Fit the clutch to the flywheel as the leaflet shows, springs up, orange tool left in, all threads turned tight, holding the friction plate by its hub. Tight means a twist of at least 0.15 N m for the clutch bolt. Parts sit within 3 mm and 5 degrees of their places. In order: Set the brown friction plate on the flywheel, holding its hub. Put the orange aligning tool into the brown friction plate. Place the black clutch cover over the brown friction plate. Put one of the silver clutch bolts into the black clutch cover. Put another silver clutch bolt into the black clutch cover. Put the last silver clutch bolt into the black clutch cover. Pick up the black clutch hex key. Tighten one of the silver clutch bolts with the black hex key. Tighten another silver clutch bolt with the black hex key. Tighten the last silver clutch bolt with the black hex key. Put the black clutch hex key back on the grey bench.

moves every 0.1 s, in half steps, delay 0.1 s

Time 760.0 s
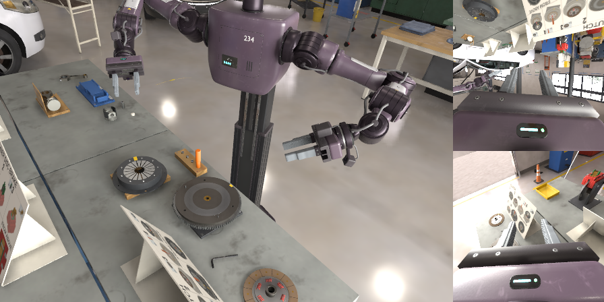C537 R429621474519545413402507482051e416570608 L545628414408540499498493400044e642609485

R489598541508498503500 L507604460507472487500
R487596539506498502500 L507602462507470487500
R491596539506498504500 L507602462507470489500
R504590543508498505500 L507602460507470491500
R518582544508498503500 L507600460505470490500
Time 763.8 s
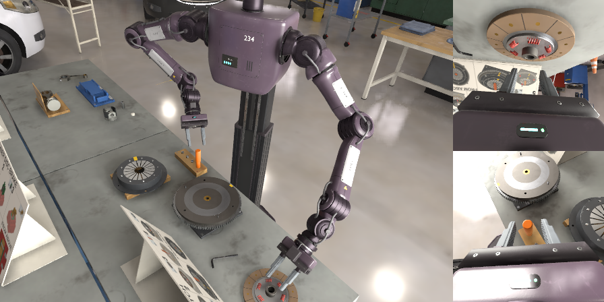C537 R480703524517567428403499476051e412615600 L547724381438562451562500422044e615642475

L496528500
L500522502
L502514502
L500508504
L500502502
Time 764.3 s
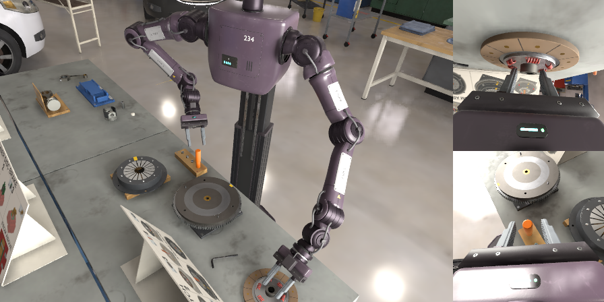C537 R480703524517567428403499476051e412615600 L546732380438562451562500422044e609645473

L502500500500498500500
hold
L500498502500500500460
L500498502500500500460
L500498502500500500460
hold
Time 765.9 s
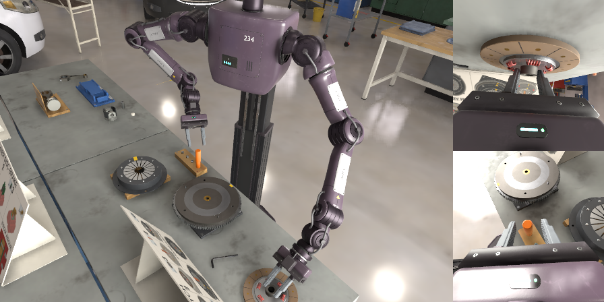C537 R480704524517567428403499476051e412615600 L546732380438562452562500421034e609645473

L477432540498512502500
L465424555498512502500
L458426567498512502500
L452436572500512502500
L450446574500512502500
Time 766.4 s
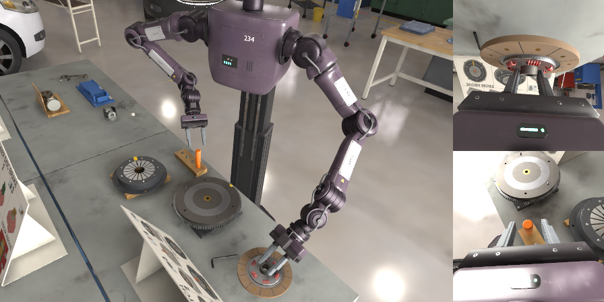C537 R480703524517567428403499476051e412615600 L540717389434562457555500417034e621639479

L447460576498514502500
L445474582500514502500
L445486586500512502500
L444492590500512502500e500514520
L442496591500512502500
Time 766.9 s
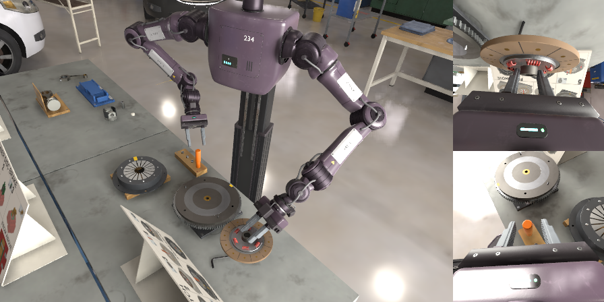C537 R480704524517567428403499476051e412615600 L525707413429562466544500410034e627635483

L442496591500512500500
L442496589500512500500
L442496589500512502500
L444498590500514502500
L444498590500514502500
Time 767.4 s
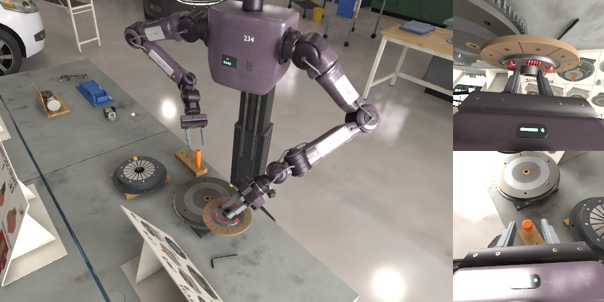C537 R479704524517567428403499476051e411615600 L509707438426562474533500406034e625641488

L447498586500512502500
L453502580500508502500
L460506565500506502500
L470510550e478524524
L481506531
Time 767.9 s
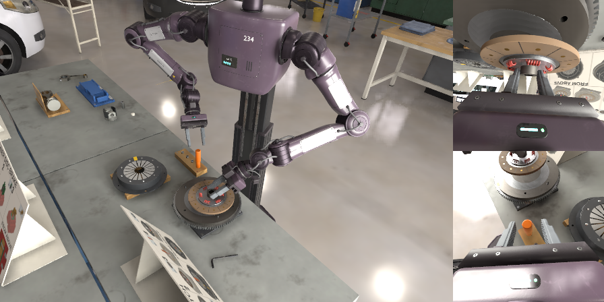C537 R479704524517567427403499476051e411615600 L495709460423561481524500403034e620648493

L492504519
L499500510
hold
L502496502
hold
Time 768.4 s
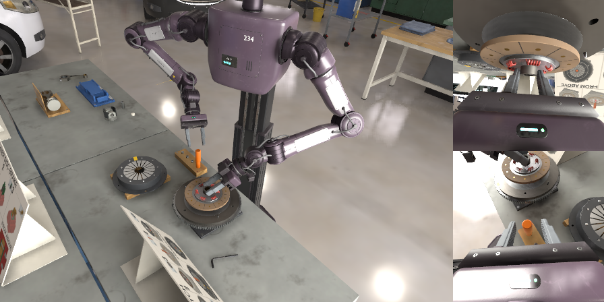C537 R479704524517567427403499476051e412615600 L492710465423561482524501403034e618650496

hold
L502498500
L502504500498500500500
L504510500
L504514500
L504516500
L504514502
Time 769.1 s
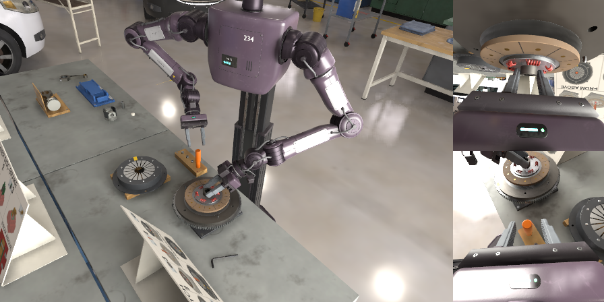C537 R479704524517567427403499476051e412615600 L492713465423562481524500403034e617651496

L504508502
L502502502
hold
L502498502
hold
hold
L502500502500500500510
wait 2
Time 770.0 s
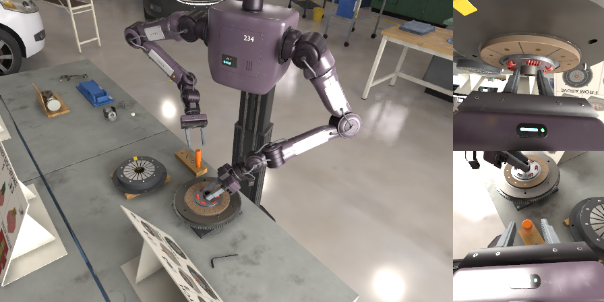C537 R479704524517567427403499476051e412615600 L492716465423562481524500403034e616652497

hold
hold
hold
R502502500 L502492500
R504506500 L502480500
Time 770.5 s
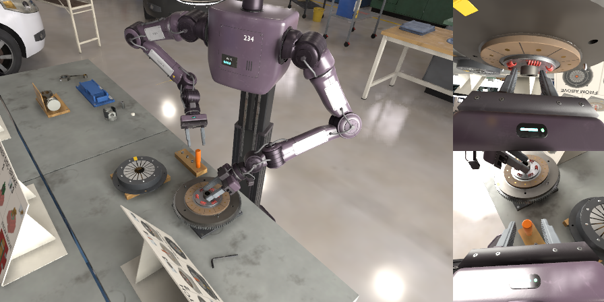C537 R479704524517567427403499476051e412615600 L492716465423562481524500403044e616652497

R504512496 L508466495
R504522494 L521456484500502496500
R507528493 L541452465501502492500
R507530491 L559456445503504492500
R507530491 L570460436503506490500
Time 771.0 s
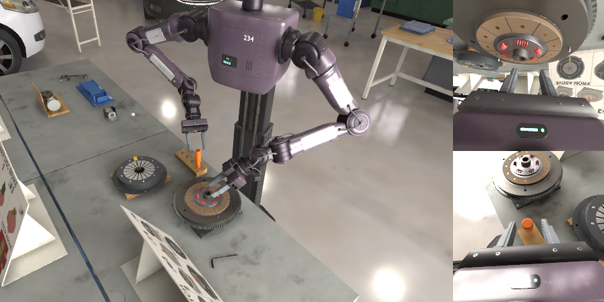C537 R480709522517567427403500476051e413619599 L498705459426565483522499403044e621646492

R507526493 L574462434503506488500e534442459
R505522492 L572462436503506488500
R502518494 L567462437503506488500
R502512496 L557468449503504490500
R502506496 L539478465501502494500
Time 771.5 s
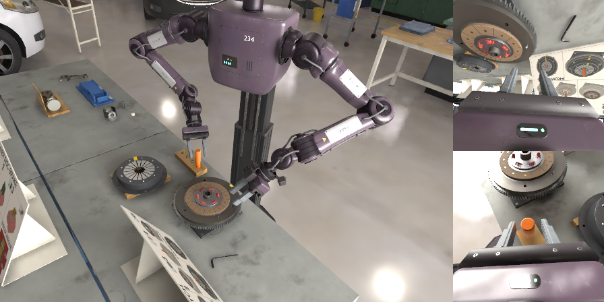C537 R481716520517567427403499476051e415625597 L517695440432573488517500401044e630629481

L522488482500502496500
R500500502
L502498500
R500500502
R500500502500500500460
R500500502500500500460
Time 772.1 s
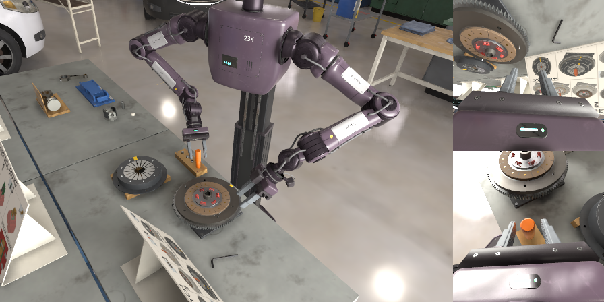C537 R482717519517567427403499476051e416626597 L521693436434574489516500401044e632624478

R500500502500500500460
R502498500500500500460
R502498500500500500466
hold
R500500502
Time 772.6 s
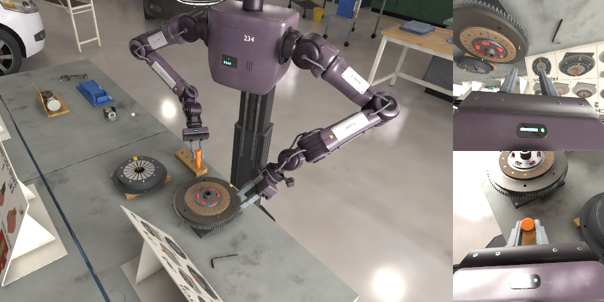C537 R482717519517567428403500476023e416626597 L521693436434574489516500401044e632625478

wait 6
R500498504
hold
hold
hold
R502490502
R502476502
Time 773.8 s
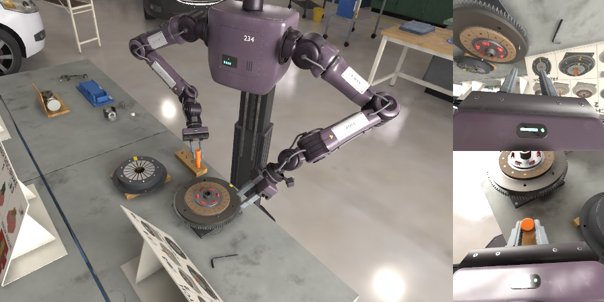C537 R481716519517567428403500476023e415626597 L521693436434574489516500401044e632625478

R502460498
R503446488
R509440467
R515438443
R520442425
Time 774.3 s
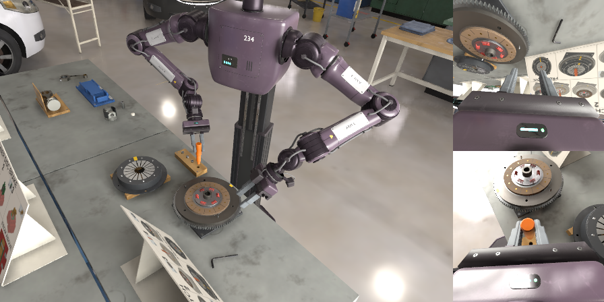C537 R482705516517567428403499476023e413621597 L521693436434574489516500401044e632625478

R523450414
R524462406
R524474402
R527482400
R526484402
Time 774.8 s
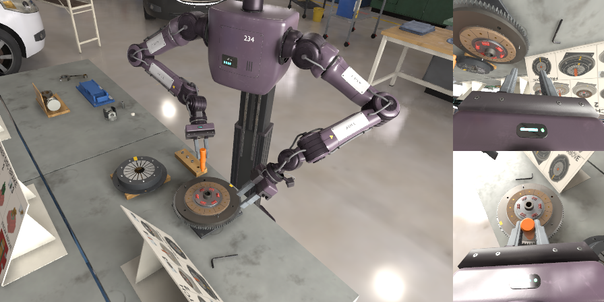C537 R488693490517567428403499476023e415632587 L521693436434574489516500401044e632625478

R522490411
R519496423
R515502441
R512508457
R506508474
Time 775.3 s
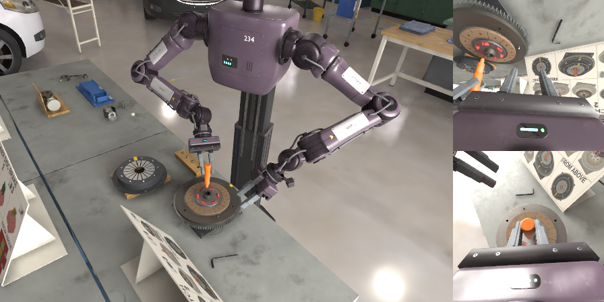C537 R494692465517567428403499476023e421645570 L522693436434574489516500401044e632624478

R503504486
R502502496
hold
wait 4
R498498504
hold
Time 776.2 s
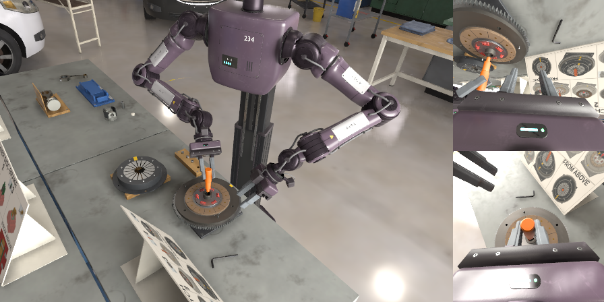C537 R495693462517567428403500476023e423647567 L522693436434574489516500401044e632624478

hold
R500500504
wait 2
R500504502
R498510502
R498516502
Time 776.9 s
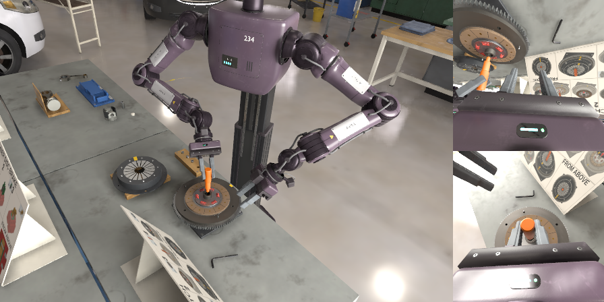C537 R494694462517567428403499476023e423647567 L522693436434574489516500401044e632624478

R500520504
R500520504
R500518502
R500516502
R500516502
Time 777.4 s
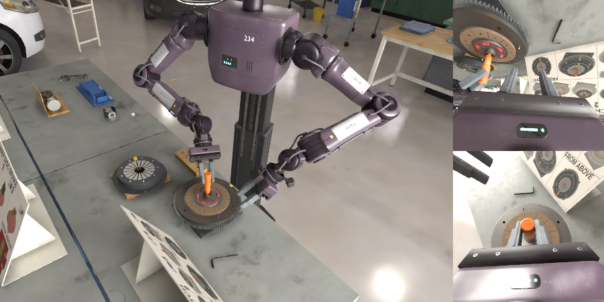C537 R494699462517567428403499476023e424648567 L522693436434574489516500401044e632624478

R500516504
R500514504
R500514504
R498514504
R498514504
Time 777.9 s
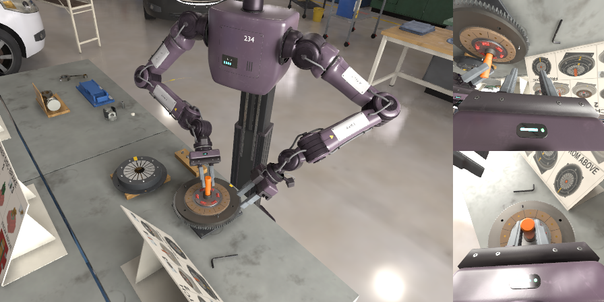C537 R494704462517567427403499476023e425649567 L522693436434574489516500401044e632624478

R500512504
R500506504
R498502504
hold
hold
R500498502500500500500
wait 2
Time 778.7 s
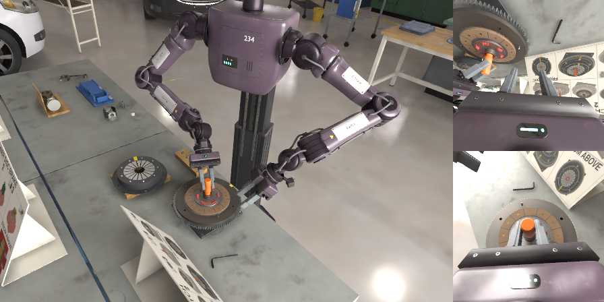C537 R494706462518567428403500476023e425649567 L522693436434574489516500401044e632624478

hold
R500500502500500500522
R500500504
R498502504
hold
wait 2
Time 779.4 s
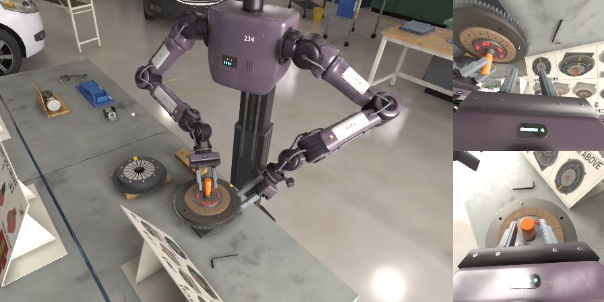C537 R494707462518567428403500476045e425649567 L522693436434574489516500401044e632624478

R499494506
R497484512
R492470521500500500525 L495498508502498500526
R485454535502502498500 L489496517508490501500
R468452541507506491500 L479494532520478500500
R442472539516514479500 L465490555534464501500
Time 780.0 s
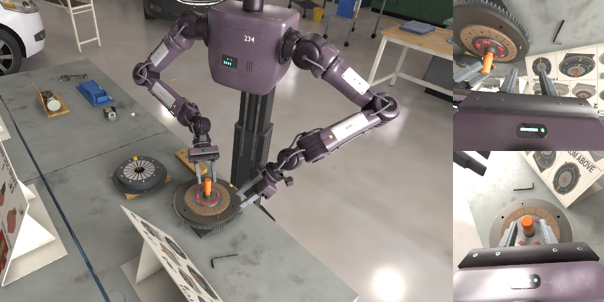C537 R493700466517567428403500477050e422646571 L521693437434574489520503402050e632625478

R421492533524522472500 L454488570542452500500
R405506530529528466500 L449490576548444498500
R397514529533532465500 L447488578550442500500
R395516531535534465500 L447488580548440500500
R397514531535534467500 L449488580548440498500
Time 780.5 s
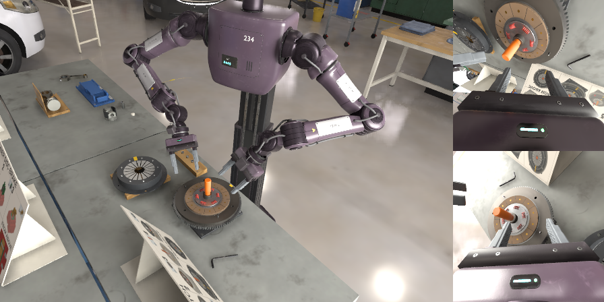C537 R471698476522577440404529502070e412630580 L509690456439579491560538430070e624638481

R399514532535534471500 L449488580548438498500
R399512530536536473500 L447490578546438498500e410570521
R399512530538538473500 L446498574544438498500e401566528
R399512532538538475500 L442508567545436496500e399558536
R401514532538538479500 L439520559543436496500e404548546
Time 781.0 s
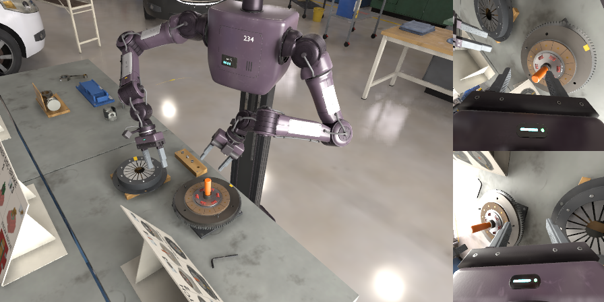C537 R442702485529586459425547546070e407619583 L494688477446584494584554497070e603656487

R401514530538538483500 L437530553543434496500
R403518532537540485500 L436538549541434495500
R405520534539540485500 L434544545538434497500
R407524536539540487500 L434546543538432497500
R409528536539540491500e493502435 L434546541537432495500
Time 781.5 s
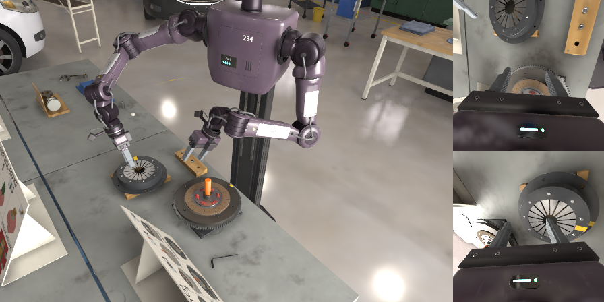C537 R414707494534592479459535584070e406620577 L475697492454589496566537565070e582665500

R409530536541540493500e493490421 L434546541535432495500
R413530533537536495500e498492409 L437548539533434495500
R433538529530528499500e506498408 L441548533528438496500
R456540520520518502500e513504417 L456550526522450498500
R481536510510508503500e515508441 L477554516514470499500
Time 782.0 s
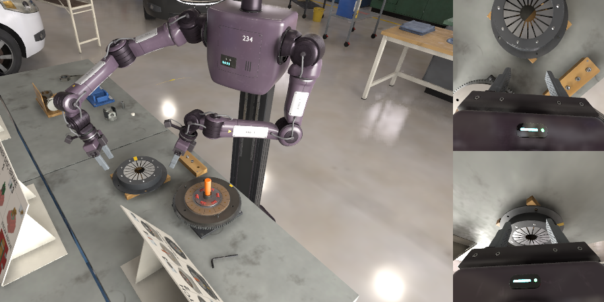C537 R390717504538592498494504600070e405619557 L456711504462592498512507599070e567666503

R500526504e511508467 L494550505506488501500
R506512502500500502500e505504482 L500536500500496502500
Re503502490 L502522498
hold
L504502500
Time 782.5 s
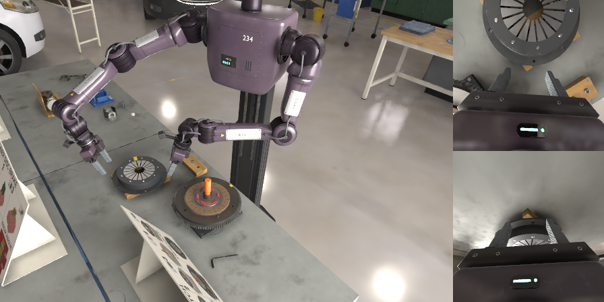C537 R387723505538593501498500600070e406620549 L453722506463593499498500600070e563665502

hold
hold
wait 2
R506496501
R508496501 L504500500
R508496501
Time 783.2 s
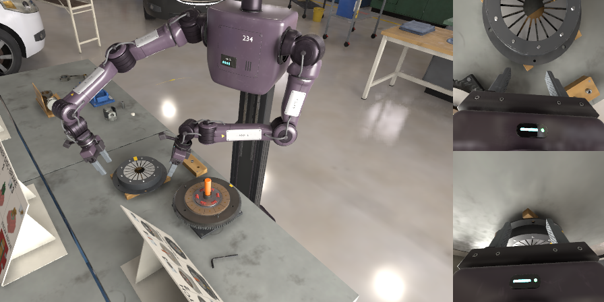C537 R387723505537593501498500600070e406620550 L453723506462593499498501600070e564665502

hold
hold
hold
R506504502 L500504500
R508510503 L500512500
R510522501 L498522502
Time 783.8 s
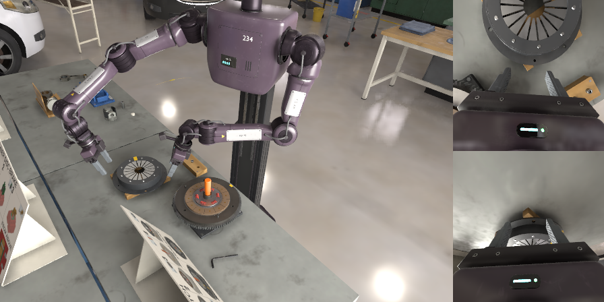C537 R388723505537593501498500600070e406620550 L453723506462593499498501600070e564665502

R512530501 L496532502
R514532501 L494534499
R514530501 L496530500
R512526503 L498524502
R512520503 L496516502
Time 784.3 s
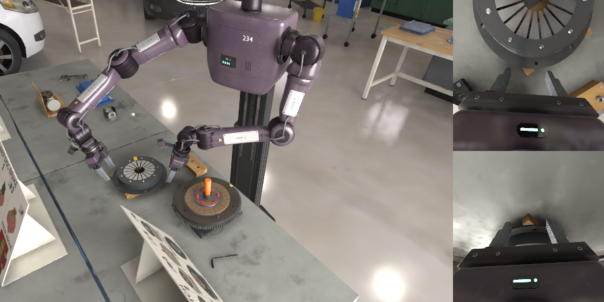C537 R390731505538593501498500600070e409625546 L451732506463593499498501600070e561665501

R512510503 L492508499
R514502501 L490500499
R516498503 L490494499
R520496504 L488492501
R524496504 L484488501
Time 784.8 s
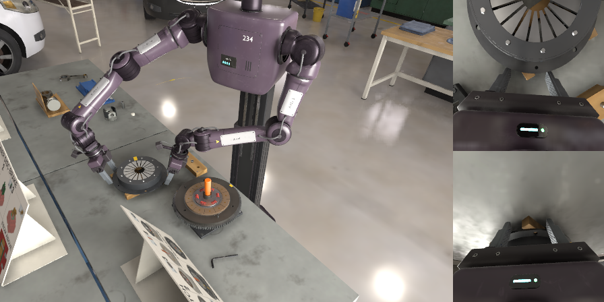C537 R392735505537593501498500600070e410626546 L449734506463593499498501600070e558664501

R530494503 L478486500
R532494503 L476484500
R534496501 L474484500
hold
hold
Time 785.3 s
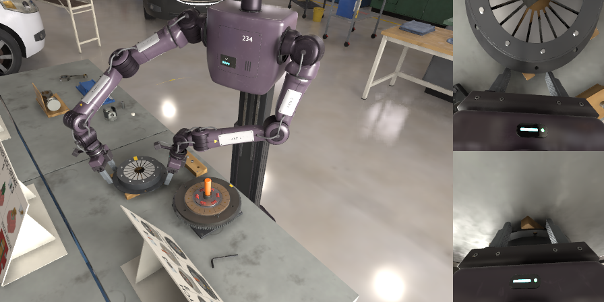C537 R392735505534594500499500600070e409626551 L449734506466594499499501600070e556664502

Le481492484
L472482500e477488462
L472482502e472482449
Le470476445
Le467472445
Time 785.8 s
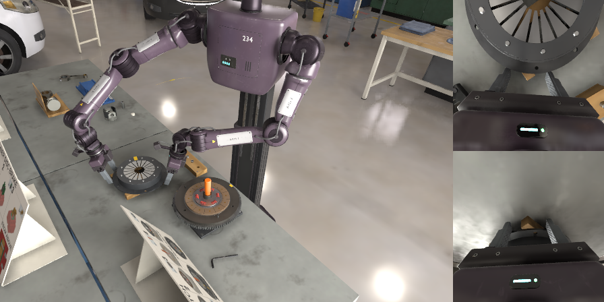C537 R392735505534594500499500600070e408626551 L449734506467594499498501600070e554662496

Le464468447
Le462464449
Le460462450
R536494501 Le462462457
R536492501 L474478502
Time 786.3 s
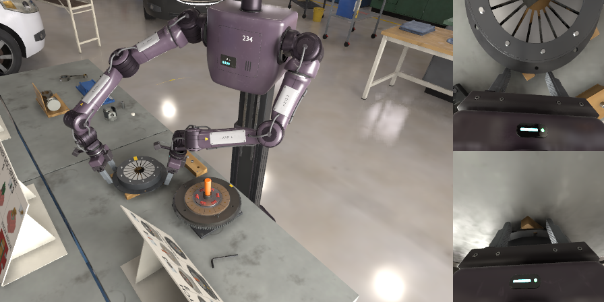C537 R392735505534594500499500600070e408626551 L449734506467594499498501600070e548655482

R536486501 L474472502
R536476501 L474464502
R538466501 L476452502501500512500e491488489
R542458502501502490500 L480440496501502512500
R546450504501506490500 L485432489501508512500
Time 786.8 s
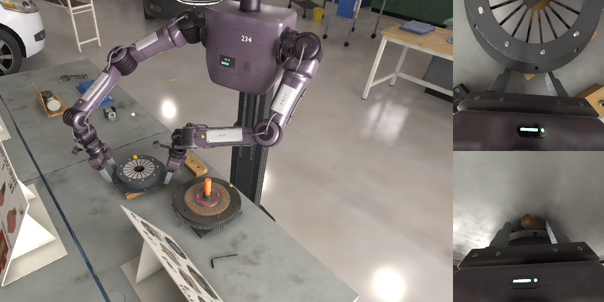C537 R392732505534594500500500600070e407624555 L449732505467594499499501600070e546652478

R554438505501514490500 L492422479501516512500
R562428505499520490500 L499414470501522512500
R572420504499526490500 L505408464501526512500
R580420503499528492500 L510408459503530512500
R589424495497528490500 L516412455503530512500e517458443
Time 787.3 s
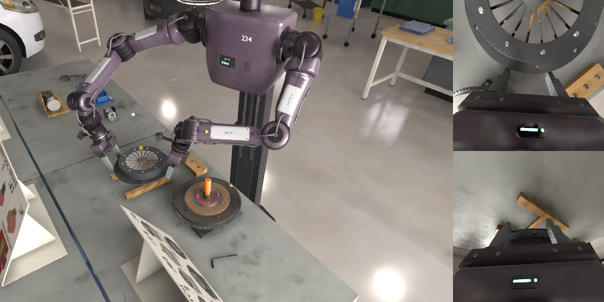C537 R399717507533594494518500598070e403616572 L455717497468594506518500598071e552649470

R595430490497528490500 L520420454503530512500e521454442
R602436484497528490500 L524426452503530512500
R608440481495528490500 L528430452503530512500e530452452
R610440479495528490500 L530434454501532510500e529432442
R612442475495528492500 L530440456503532510500e529420442
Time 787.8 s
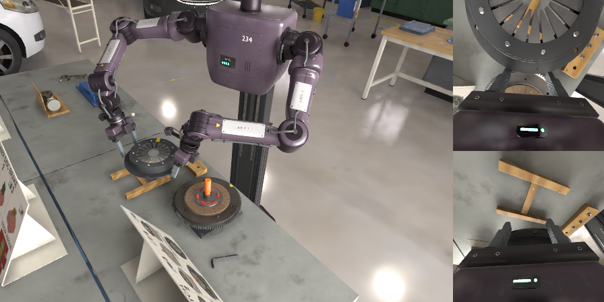C537 R417701507529594484548500588071e403605587 L467701480471594517547499588071e560637455

R615452472495528492500 L530450458503532510500e532432457
R617460468493528491500 L532458459503532510500e532450473
R619468466493528491500 L533468461505532510500e532452477
R622476462493528491500 L535478461505532510500e528454480
R624480458491530491500 L535484463505532510500e521454484
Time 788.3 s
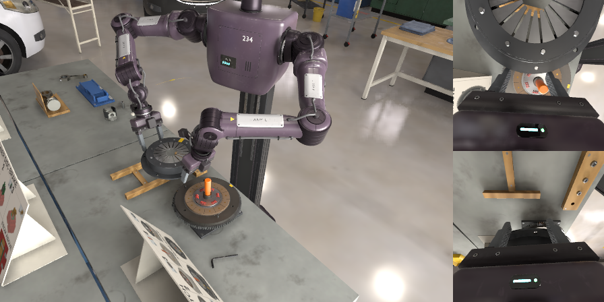C537 R441693504522595476573500569071e404604588 L481692463478594525572498570071e570619443

R624480454491530491500 L535486465505534510500e515448485
R624480452491530491500 L537486467505534508500e511454489
R623480450491530493500 L537488469505532508500e507468493
R619480450491528493500e538584383 L534490475505532508500e502474494
R609480451491526493500e542560379 L532490481505530506500e496470496
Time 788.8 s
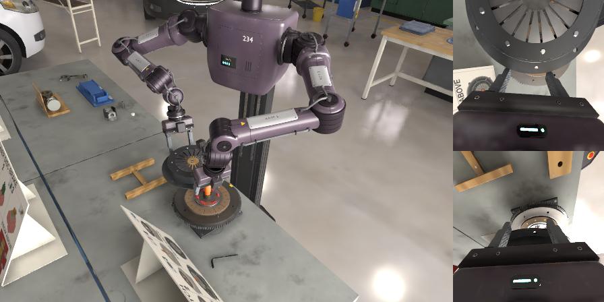C537 R469692497513595470590501543072e407625569 L495692446486594531590499544071e575606439

R584480457491520493500e533528398 L520490496507522507500e494478498
R557480465491512493500e520504429 L507490511507514507500
R530480472e507496466 L496490524
R516480477e499496492 L487488531
Re496496504 L485488533
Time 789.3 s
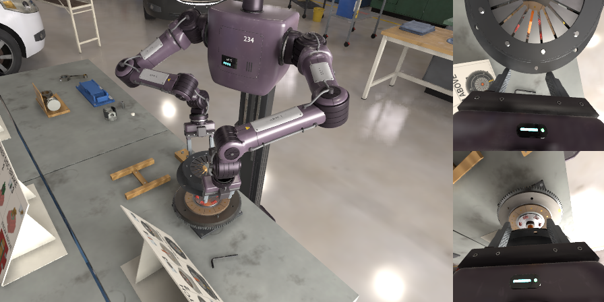C537 R486692492508594468596501528072e414633546 L503692437491594532596499529071e575601438

hold
hold
hold
R512486477e496490502 L487494531
R512492479488500495500e492488503 L485498531
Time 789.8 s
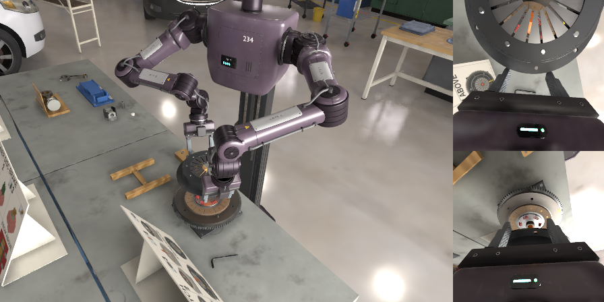C537 R486692492508594468596501528072e414633546 L503692437492594532596499529071e575601438

R512498479488500497500e495496508 L483506531507504509500
R510504479e499502512 L483512531
R510510479490500497500e499504516 L485518531507502509500
R510516479e498504520 L485522531
R512522477e496502522 L485530531
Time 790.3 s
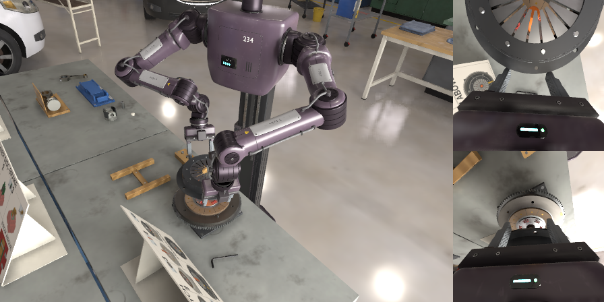C537 R486697492507594468596502528072e414633548 L502697437490594532596501528071e574603439

R512528479490500497500 L485536531
R510528477 L485538531
R510530477 L485540531
R510526479 L485536531
R510520479 L487530531
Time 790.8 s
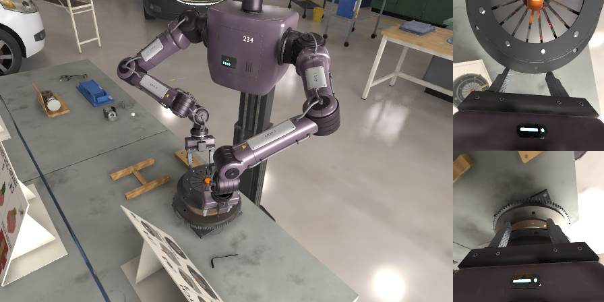C537 R486710492506594468596503527072e414636553 L502710437490594532596501528071e571609440

R510512477 L487522531
R510506477 L487516531
R510498477 L486508529
R510490475 L486502529
hold
